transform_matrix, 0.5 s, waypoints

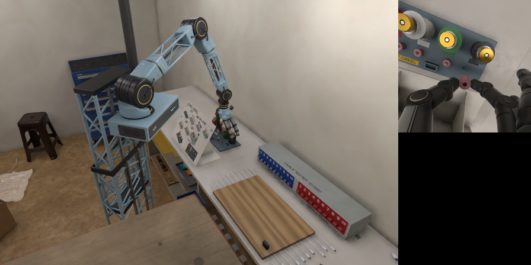R 325 589 132, 0 0 -100, 90 -44 0, 19, tips 0 -22 176, 30 106 171, 0 20 178, -30 105 171. Base. Camera 759 -1016 1156, -30 79 -53, 94 34 -2
matrix: 0.442 0.897 -0.003 0.325 0.897 -0.442 -0.002 0.589 -0.003 -0.002 -1.000 0.132; gripper: 0.019; thumb: 0.000 -0.022 0.176; index: 0.030 0.106 0.171; middle: 0.000 0.020 0.178; ring: -0.030 0.105 0.171
base: 0.000 0.000 0.000

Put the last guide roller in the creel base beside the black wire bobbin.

matrix: 0.443 0.897 -0.003 0.324 0.897 -0.443 0.005 0.592 0.003 -0.005 -1.000 0.080; gripper: 0.005; thumb: 0.000 -0.018 0.175; middle: 0.000 0.014 0.176
